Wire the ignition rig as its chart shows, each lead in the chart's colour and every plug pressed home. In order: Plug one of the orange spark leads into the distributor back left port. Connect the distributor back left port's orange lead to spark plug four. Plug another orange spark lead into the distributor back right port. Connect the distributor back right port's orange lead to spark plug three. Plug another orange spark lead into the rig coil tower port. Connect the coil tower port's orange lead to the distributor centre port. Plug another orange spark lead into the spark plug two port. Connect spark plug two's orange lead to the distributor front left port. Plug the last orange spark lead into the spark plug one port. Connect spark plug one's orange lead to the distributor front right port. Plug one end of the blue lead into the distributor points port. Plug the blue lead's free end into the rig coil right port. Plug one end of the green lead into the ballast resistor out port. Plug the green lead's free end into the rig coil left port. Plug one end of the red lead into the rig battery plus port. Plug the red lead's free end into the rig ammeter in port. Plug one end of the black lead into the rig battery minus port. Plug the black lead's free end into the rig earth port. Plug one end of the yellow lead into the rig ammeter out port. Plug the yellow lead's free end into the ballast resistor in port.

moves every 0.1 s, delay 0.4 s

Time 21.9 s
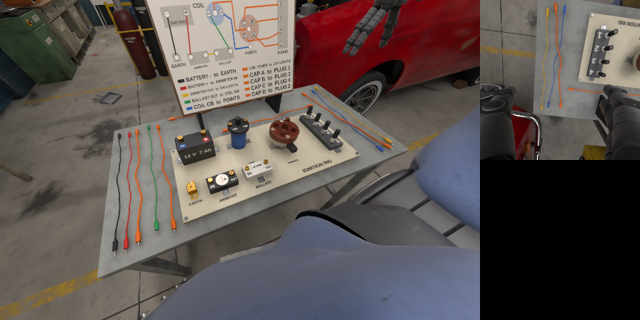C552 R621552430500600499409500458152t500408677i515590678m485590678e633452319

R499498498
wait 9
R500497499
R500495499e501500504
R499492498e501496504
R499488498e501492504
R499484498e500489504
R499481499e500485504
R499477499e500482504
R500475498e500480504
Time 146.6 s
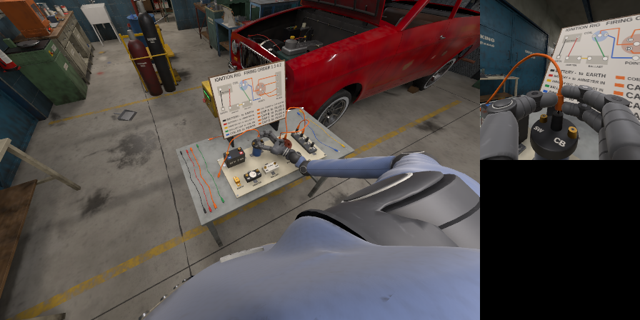C552 R529678440417483554555495583005t500485660i515511661m485514660e652614332

R500504499
R500506498
R500507498
R499508499
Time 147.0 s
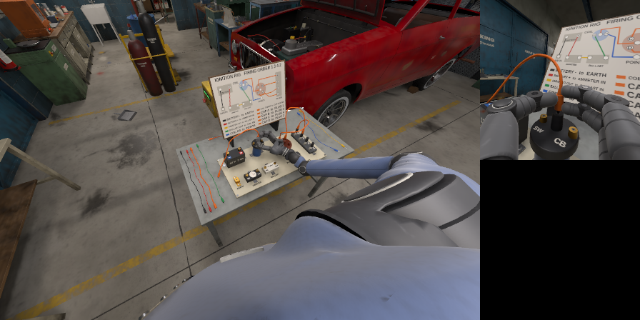C552 R529679441417483554555495583005t500485660i515511661m485514660e651615333

R499508499t500518485m500488494
R501506498
R502506496
Rt500517488i500486491m500487493
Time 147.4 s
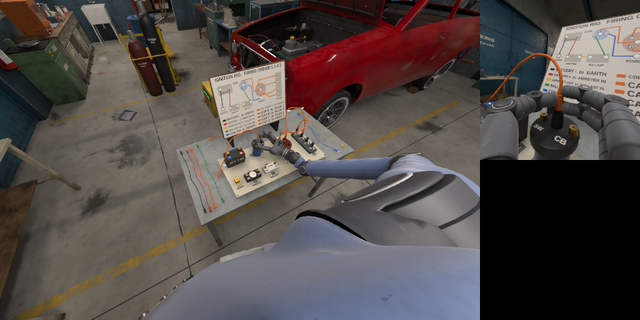C552 R529680441417483554555495583005t500485660i515511661m485514660e650616333

R500505498
hold
hold
R499501498
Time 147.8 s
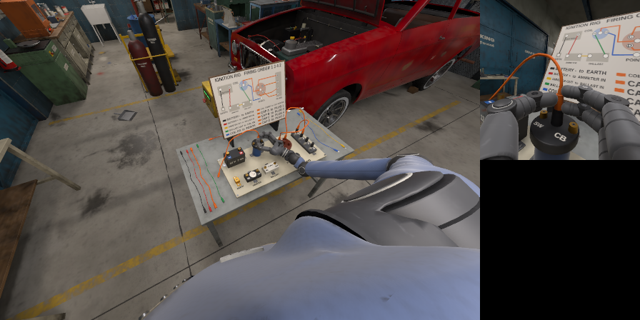C552 R529681442417483554555495583005t500485660i515511661m485513660e650617333

R499497498
hold
hold
hold
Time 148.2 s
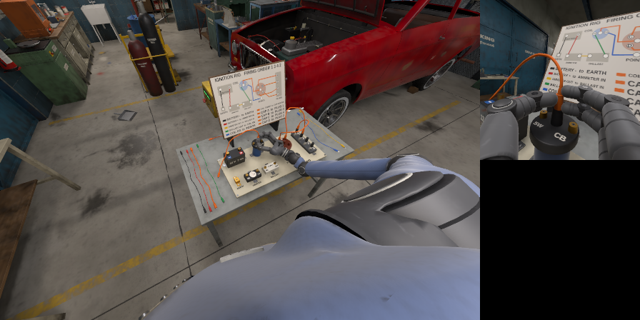C552 R529681442417483554555495583005t500485660i515511661m485513660e650617333

Rt500515490i500488493m500489494
Rt500506496i500495497m500495497
R500497498t500499500i500501500m500501500
Rt500498500i500502500m500502500
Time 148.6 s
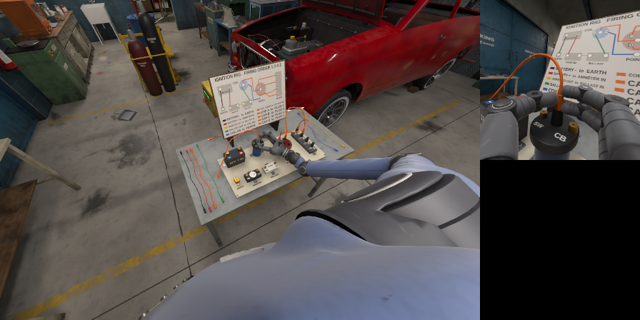C552 R529681441417484554555495583005t500485660i515511661m485513660e650616332

R499497498t500496500i500503500m500503500
Rt500495500i500505500m500504500
Rt500491500i500511500m500511500
Rt500494499m500508500
Rm500504500
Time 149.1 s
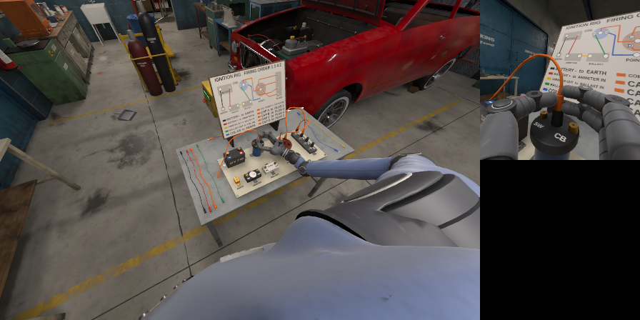C552 R529680441417483554555495583007t500484660i515512661m485515660e651616332

Ri500502499
hold
hold
hold
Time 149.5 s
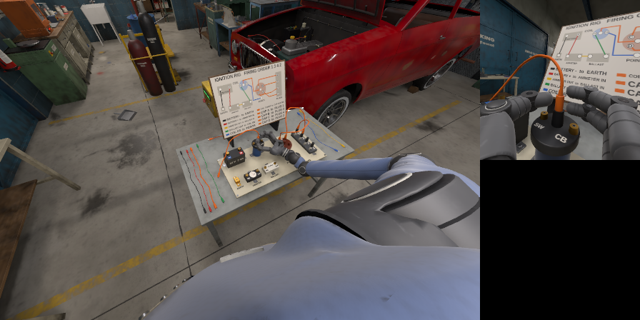C552 R529680441417483554555495583024t500476660i515521661m485523660e651616332

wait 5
R500498498
R505496495
R512493491
R517489486498502498500
R516485484496504496500
R504489489493507494500
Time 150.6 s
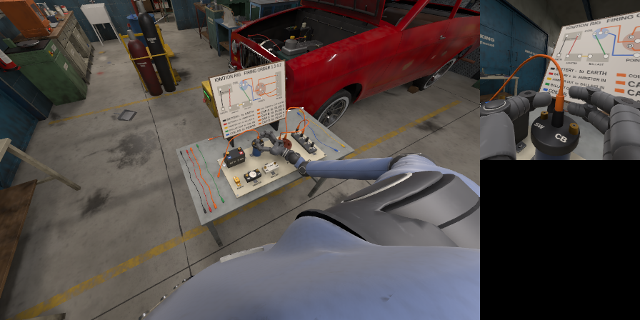C552 R529680440417483554555495583026t500475659i515523660m485523660e651616332

R488498496490509493500e508480504
R485503500492507494500
R492501501496503497500
hold
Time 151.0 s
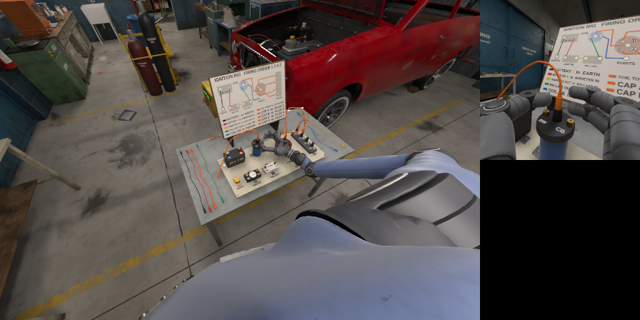C552 R535676435419489558558496581026t500475659i515523660m485523660e657607329

hold
hold
hold
B499502500
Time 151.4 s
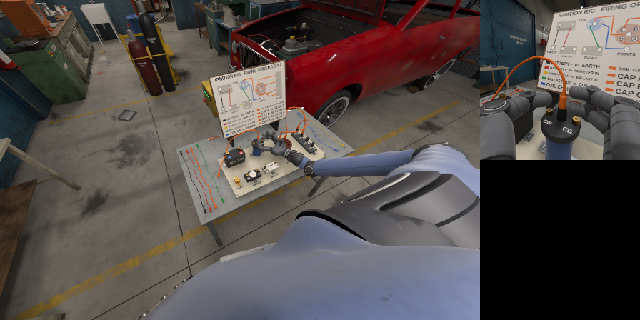C552 R531677436424500565565500576026t500475659i515523660m485523660e660602331

B494508499
B487518496
B480528494
B474538493
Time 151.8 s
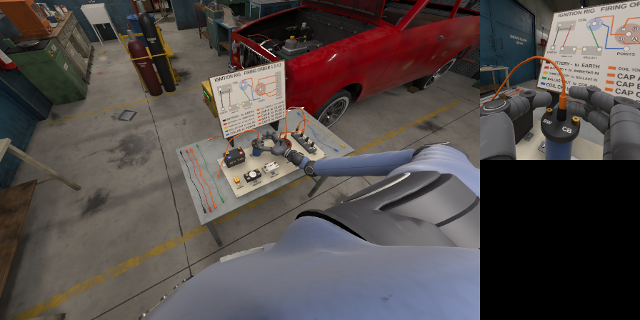C552 R531677436424500564564500576026t500475659i515523660m485523660e659601331

B468546492
B465551491
B462554490
B462554489
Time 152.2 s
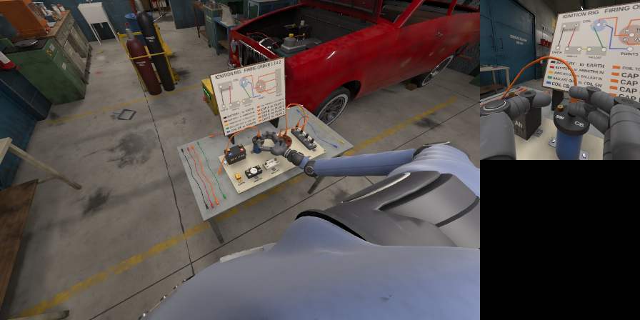C552 R531677434423500564564500577026t500475659i515523660m485523660e660601331

B464553490
B467549491
B471541492
B476533493
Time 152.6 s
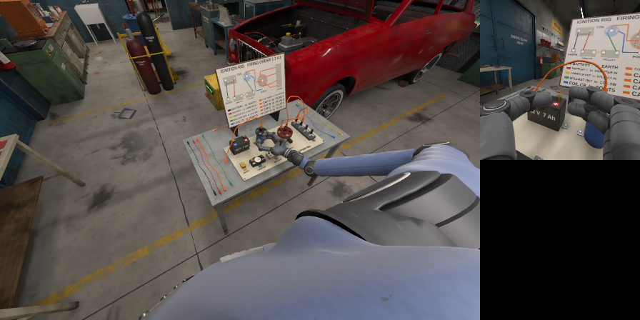C552 R531677436423500564564500577026t500475659i515523660m485523660e661601334

B484523496
B492512498
hold
hold
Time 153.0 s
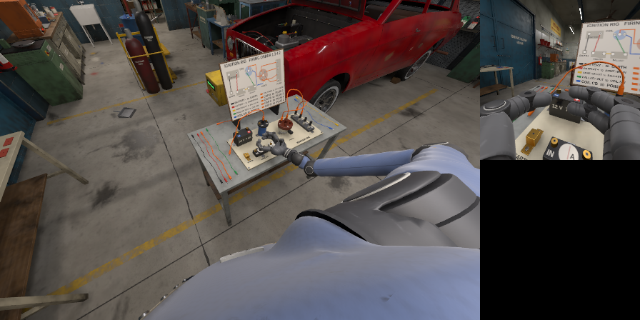C552 R532677437424500565565500576026t500475659i515523660m485523660e661602334

hold
hold
hold
hold
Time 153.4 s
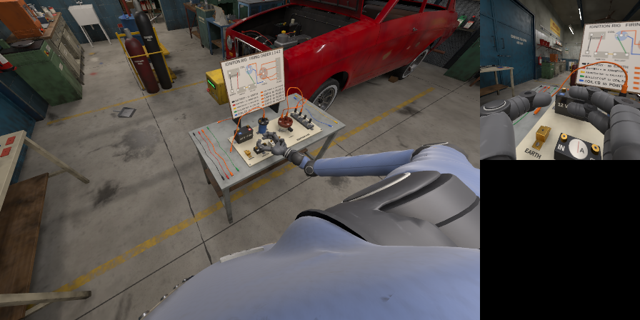C552 R532678437424500565565500576026t500475659i515523660m485523660e660602331

hold
hold
R484506502494506495500
R467513503488512491500
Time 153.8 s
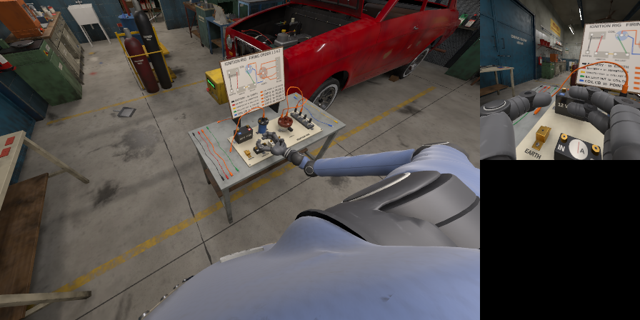C552 R531677436424500564564500576026t500475659i515523660m485523660e659601331

R456516502484516488500
R456519501484517487500
R455519503483517487500
R455520504482516487500e466530521
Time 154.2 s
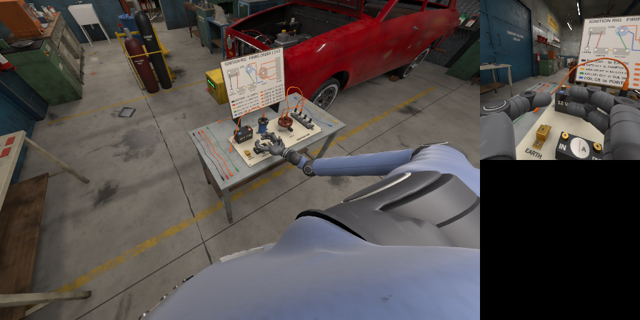C552 R527679437427506568568501573026t500475659i515523660m485523660e659602331

R455517506482517488500e458532525
R457517506483519490500e450538524
R459514502485523493500e443545519
R462512498488526495500e436548516
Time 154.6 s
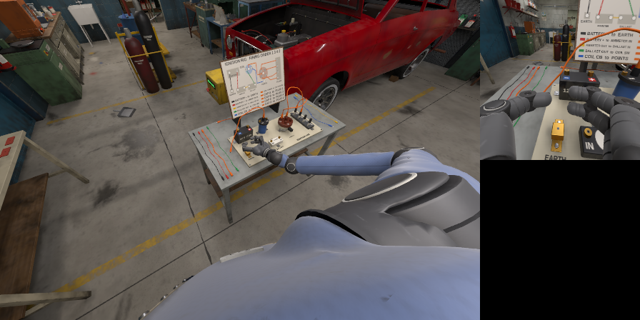C552 R510689439448533578584503555026t500475659i515523660m485523660e651612335

R467510494492527497500e432544516
R471509493494527498500e430535519
R476510492496525498500e432519527
R479510493497523499500e434502536
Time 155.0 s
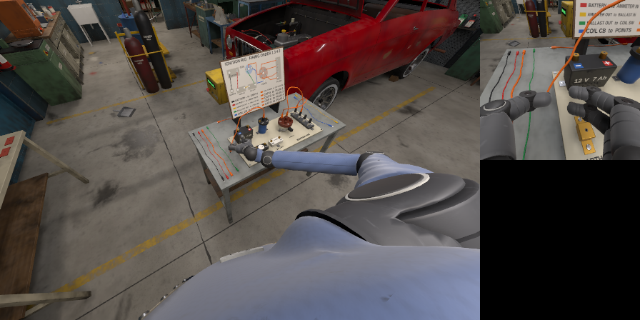C552 R494697441475556579596502528026t500475659i515523660m485523660e631628344

R483511495498522499500e437490540
R487512499499520499500e442489534
R490514502499517499500
R495514505499511499500
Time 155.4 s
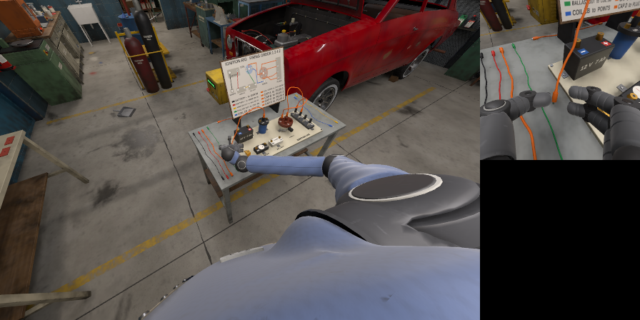C552 R485701439504562578600501493026t500475659i515523660m485523660e605641353

R500511505500506499500
R502506503
hold
R499499499
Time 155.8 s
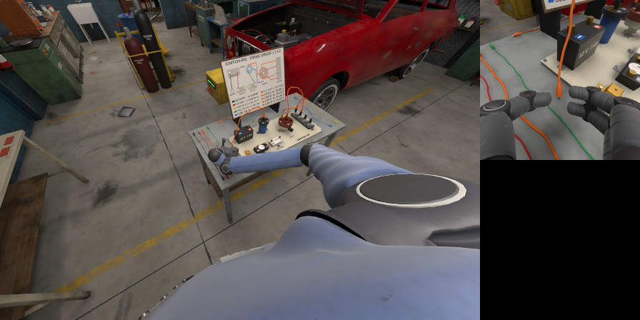C552 R481708439524564573595501468026t500475659i515523660m485523660e583637366

hold
hold
R499499499
R501503503498497501500
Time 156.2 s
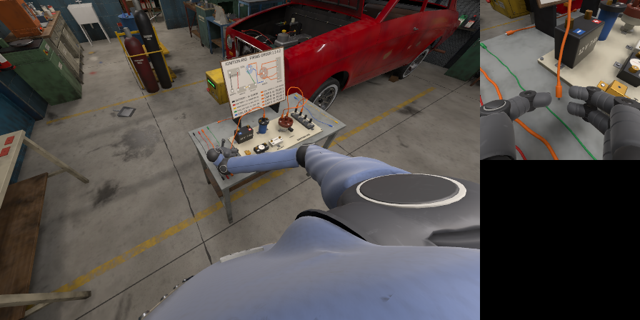C552 R481710441527564572594500465026t500475659i515523660m485523660e578639366

R503507508497494501500
R507512511497493501500
R506513513498494501500
R506515512499496501500
R503513510e500517479
R503510508
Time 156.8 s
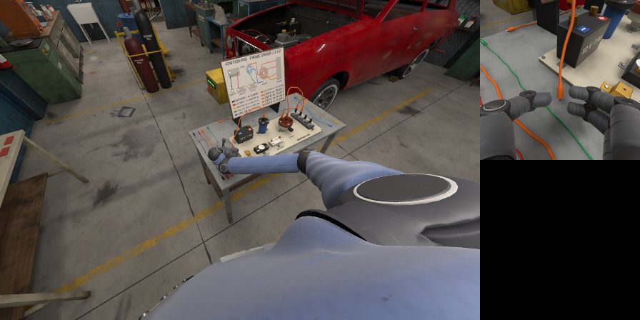C552 R481712443523566571595499469026t500475659i515523660m485523660e581646359

R502508505
R501505502
hold
Rm500502503
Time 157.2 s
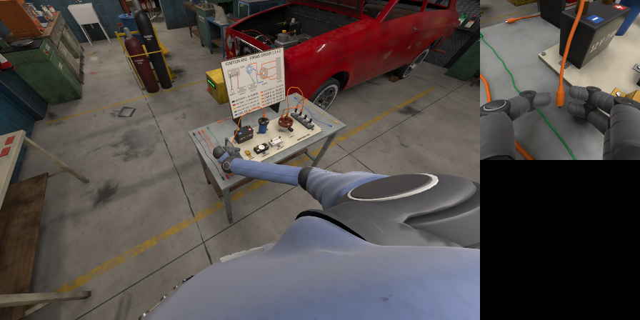C552 R483718449519568571597500474026t500475659i515523660m485523660e581657347

Rm500503504
Rm500503505
Rm500503505
Rt500502500m500504505
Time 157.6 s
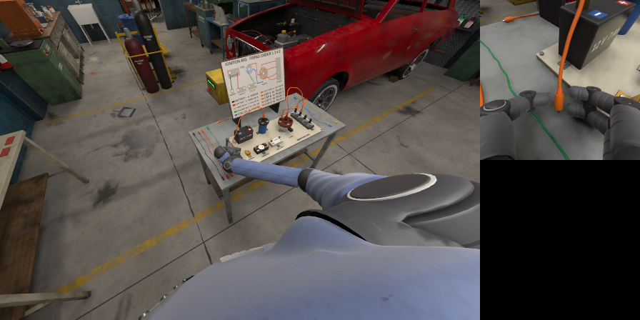C552 R484720451519568571597500475025t500475659i515523660m485521657e581658346

R500499500t500506500i500495500m500498503
R500494501
R500492501t500504500i500495500m500497502
Rt500503500i500495500m500495500
Rt500503500i500495500m500495500
Rt500503500i500495500m500495500
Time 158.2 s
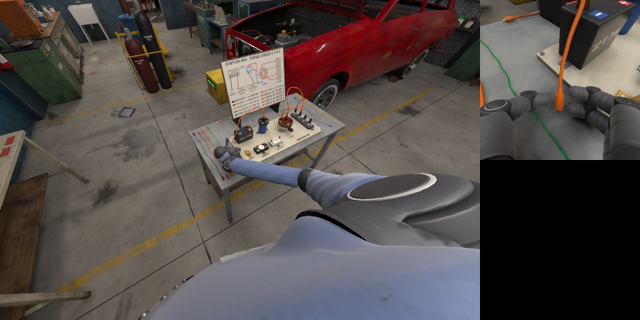C552 R483719451518568571597500475022t500477659i515522660m485522658e581658346

Rt500504500i500495500m500495500
R499498499t500499499i500495500m500500499
Rt500503498i500497499m500497499
Rt500510494i500493496m500491496
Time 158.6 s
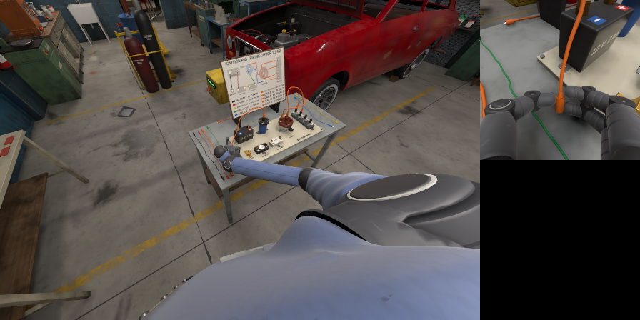C552 R484718451518568571597500475012t500482659i515516660m485517660e582657346

Rt500516491i500489493m500486493
Rt500517490i500487492m500486492
hold
Rm500486493
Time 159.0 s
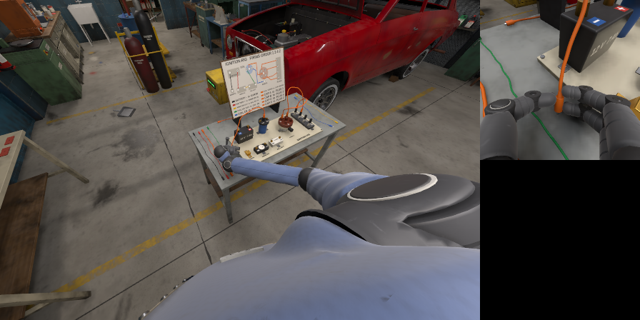C552 R484718451518568571597500475009t500482659i515512660m485515660e582657346

hold
hold
hold
hold
hold
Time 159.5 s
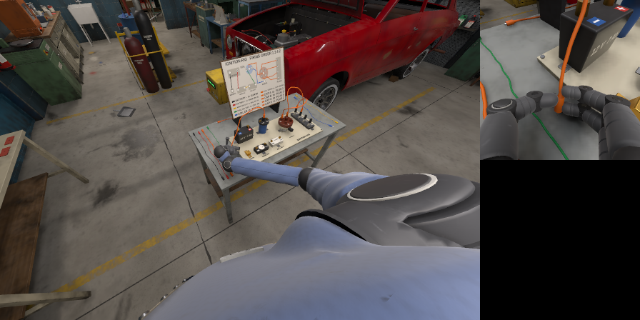C552 R484718451518568571597500475005t500485658i515511660m485514660e582657346

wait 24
R502485497500499500500
R506472496501497500500
R520463498503492499500
R534464499504487498500e553496479
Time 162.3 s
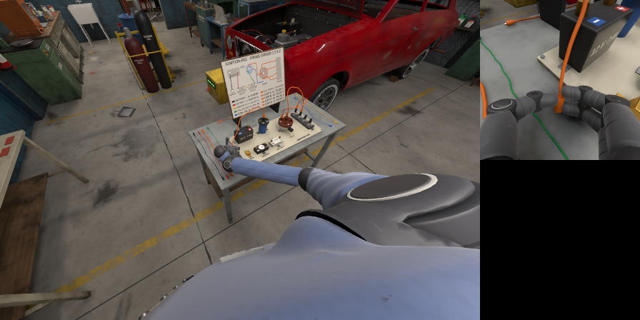C552 R484718451518568571597500475004t500485658i515511660m485513660e582657346

R545469502505484498500e564498466
R548476503506483499500e563499457
R552482506507483499500e563496454
R556484509508482500500e567484459
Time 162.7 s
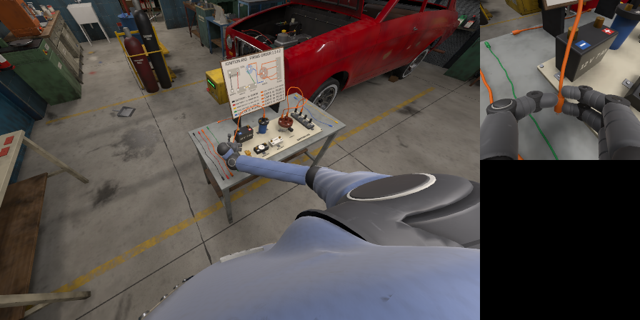C552 R489707450513566574598500483004t500485658i515511660m485513660e590655346

R558484511508482501500e569469469
R560483512509483501500e569455478
R560484514509484502500e563447486
R560485517510484503500e557444490
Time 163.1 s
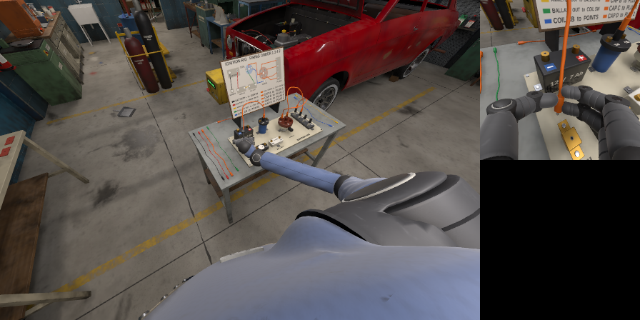C552 R508697453497559580600497506004t500485658i515511659m485513660e615652332

R560486519510484504500e548446492
R559488520511485504500e539452493
R559490523512486505500e528462495
R558492525512487506500e517475497
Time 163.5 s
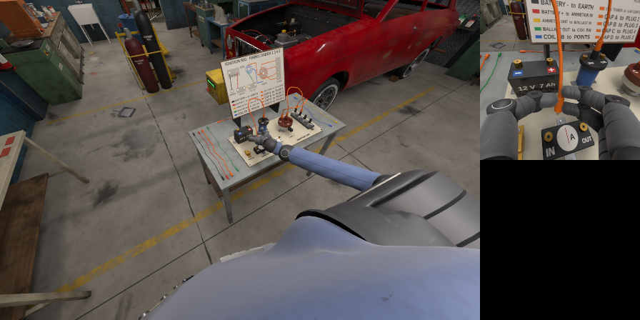C552 R531691459477549584596497528004t500485658i515511659m485513660e642636322

R556493529512487506500e507488499
R553492532512486507500e498500504
R547489535512486508500e488511511
R542484538510486509500
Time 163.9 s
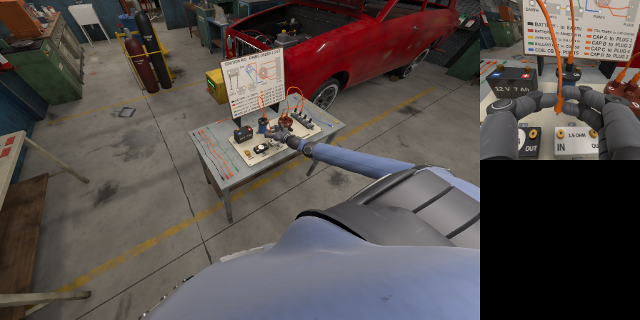C552 R554687468457534583588497547004t500485658i515511659m485513660e658616319

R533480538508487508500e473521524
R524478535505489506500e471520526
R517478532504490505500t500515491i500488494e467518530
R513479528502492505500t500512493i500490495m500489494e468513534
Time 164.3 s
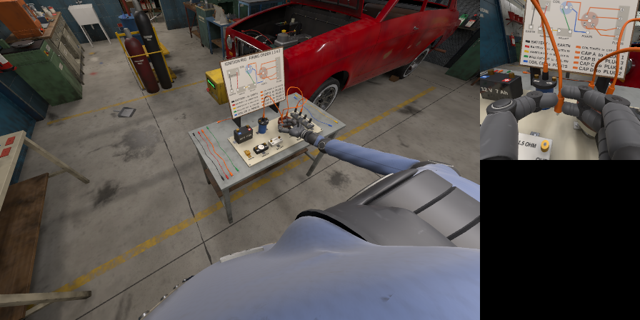C552 R575683482438516577577497563004t500485658i515511659m485513660e658614321

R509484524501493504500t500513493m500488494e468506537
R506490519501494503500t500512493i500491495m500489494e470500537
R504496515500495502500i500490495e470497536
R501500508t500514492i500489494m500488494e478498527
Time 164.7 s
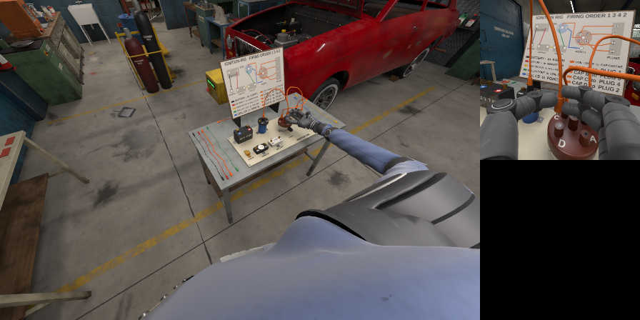C552 R585675497425504566566498575004t500485658i515511660m485513660e648621331

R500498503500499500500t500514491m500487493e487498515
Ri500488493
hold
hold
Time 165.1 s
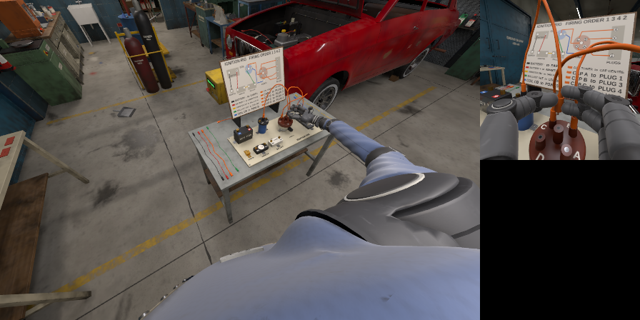C552 R588673504420500559559501580004t500485659i515511660m485513660e637621343

R499498498
hold
hold
hold
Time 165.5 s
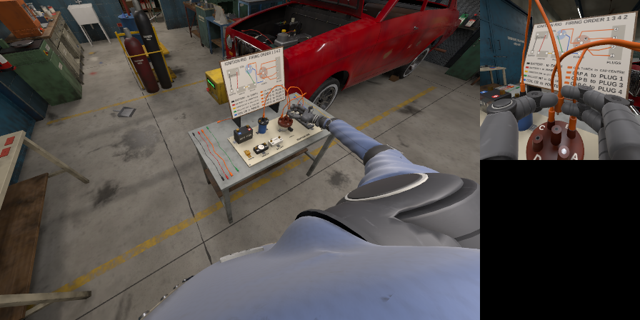C552 R588672505419500559559500581004t500485659i515511660m485513660e636620345

hold
hold
R500497497
hold
hold
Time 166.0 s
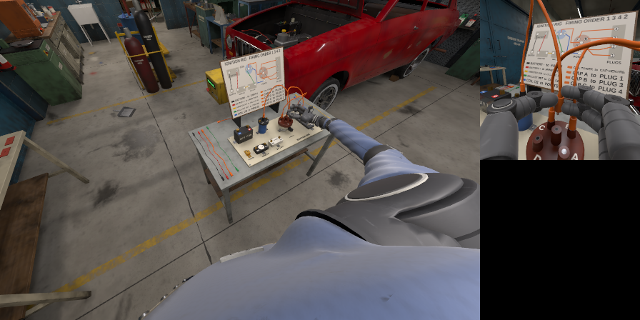C552 R588672505419500559559500581004t500485659i515511660m485513660e636620345

R499498497
hold
hold
R498502498504500499500t500515491m500486493
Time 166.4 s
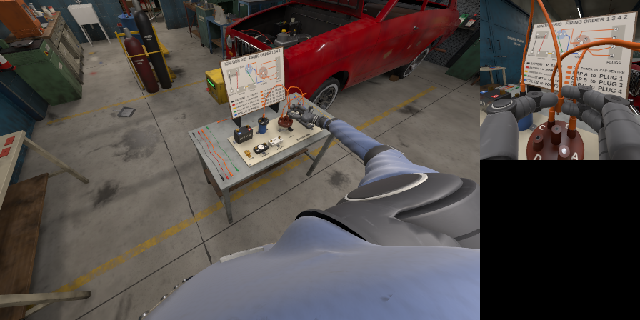C552 R588672505419500559559500581004t500485659i515511660m485513660e636620345

R497506497507500499500
R496509497507500499500t500516490i500487493
R497510497506500500500t500517489i500486492m500485492
R498509497
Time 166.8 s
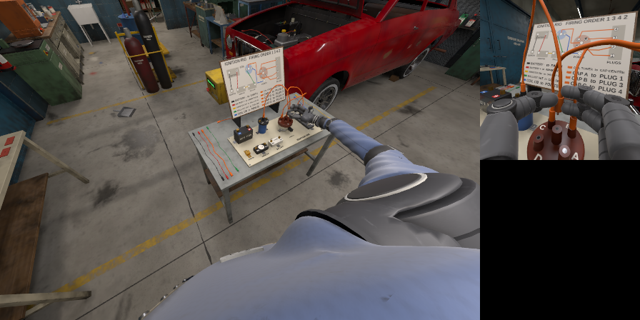C552 R588672505419500559559500581004t500485659i515511660m485513660e636621345

R499508497
R499503498
hold
hold
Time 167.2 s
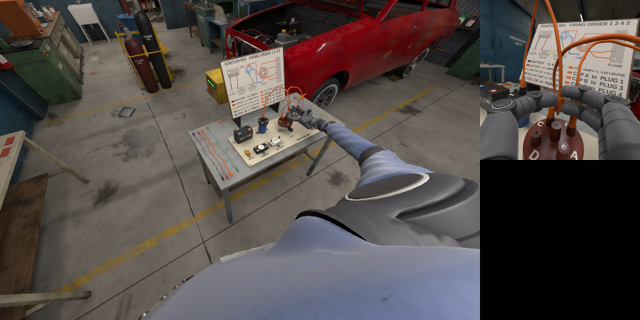C552 R587676505419495559559492580004t500485659i515510660m485513660e632624347

hold
hold
hold
hold
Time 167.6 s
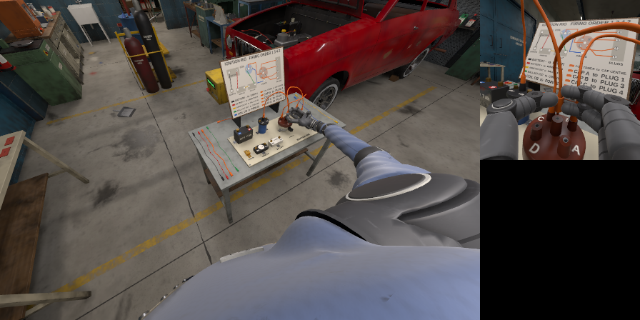C552 R587679504419494559559492580004t500485659i515510660m485513660e630625347

R502501497501500500500
R503504496
R500504498501500500500
R498502500
R496501500
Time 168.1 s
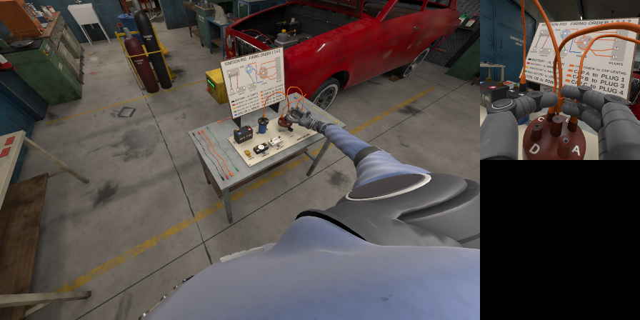C552 R587679504419494559559492580004t500485659i515510660m485513660e630625348

R497501500
R498501499
R498501499
R499503498
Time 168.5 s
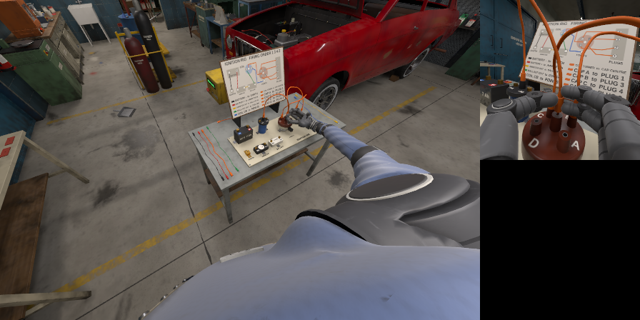C552 R588681505419494558559491580004t500485659i515510660m485513660e627626349

R499504498
R499506497
R499507497
R498508498
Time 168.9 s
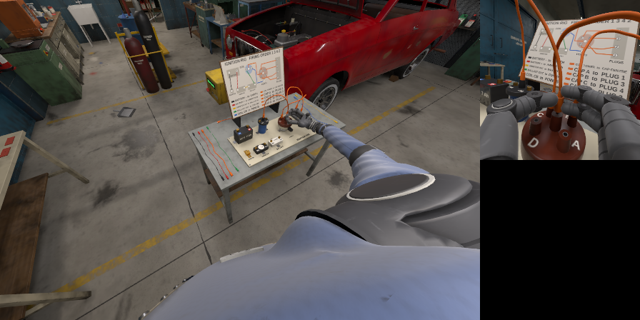C552 R587682505419494559559491580004t500485659i515510661m485513660e626626351

R498508499
R499505497
R501506496
hold
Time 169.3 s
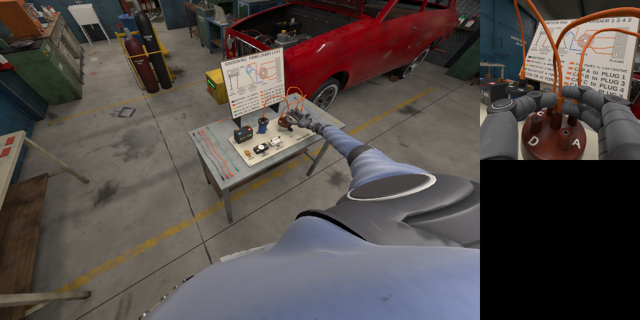C552 R588683506419493559559490580004t500485659i515510661m485513660e625626352

R499506497
hold
hold
R499501497
